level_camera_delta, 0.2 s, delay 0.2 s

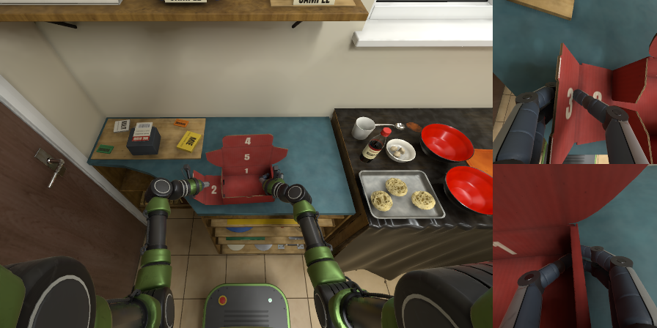R 105 873 504, -3 63 78, 100 -1 5, 3, tips 0 -8 143, 12 12 145, -12 12 145. L -191 857 447, 11 85 51, 98 -17 7, 0, tips 0 5 143, 12 -13 145, -12 -8 146. Base. Head 0 57. Camera 906, 0 84 54, 100 0 0

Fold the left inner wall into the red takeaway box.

R500510501505499501497t500522486i500480490m500482492 L539448504499500524500t500490495i500507497m500511496 B500500500
